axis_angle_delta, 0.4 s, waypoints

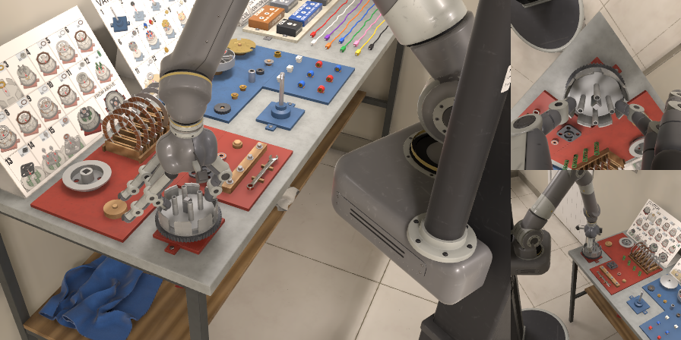R 426 285 91, 10 0 -100, 28 96 3, 67, tips 0 -46 173, 30 122 159, 0 44 175, -30 120 161. Base. Camera -388 689 862, 65 -45 -61, -57 -82 1

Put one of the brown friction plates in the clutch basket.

position: 0.3 -0.2 1.9; gripper: 6.9; thumb: 0.0 -0.1 0.2; index: 0.0 0.3 -0.3; middle: 0.0 0.1 0.2; ring: 0.0 0.5 -0.4
base: 0.0 0.0 0.0
